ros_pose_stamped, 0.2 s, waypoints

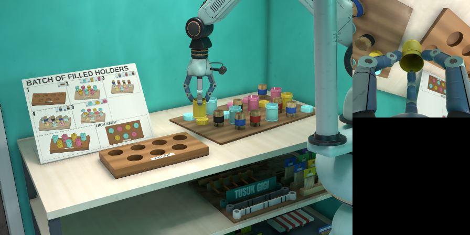R 475 258 160, 3 2 -100, -2 100 2, 41, tips 0 -27 146, 25 15 146, -25 15 146. Base. Camera -816 958 602, 86 -40 -33, -44 -90 -5
pose: {position: {x: 0.4754, y: 0.2576, z: 0.1600}, orientation: {x: -0.008, y: 1.000, z: 0.009, w: 0.014}}
gripper: {position: 0.0413}
thumb: {thumb_x: 0.0000, thumb_y: -0.0274, thumb_z: 0.1461}
index: {index_x: 0.0253, index_y: 0.0145, index_z: 0.1458}
middle: {middle_x: -0.0252, middle_y: 0.0152, middle_z: 0.1460}
base: {forward: 0.0000, left: 0.0000, turn_left: 0.000}

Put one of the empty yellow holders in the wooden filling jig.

pose: {position: {x: 0.4733, y: 0.3119, z: 0.1600}, orientation: {x: -0.008, y: 0.999, z: 0.023, w: 0.027}}
gripper: {position: 0.0263}
thumb: {thumb_x: 0.0000, thumb_y: -0.0170, thumb_z: 0.1425}
index: {index_x: 0.0128, index_y: 0.0074, index_z: 0.1411}
middle: {middle_x: -0.0120, middle_y: 0.0075, middle_z: 0.1413}
base: {forward: -0.0002, left: -0.0001, turn_left: 0.000}
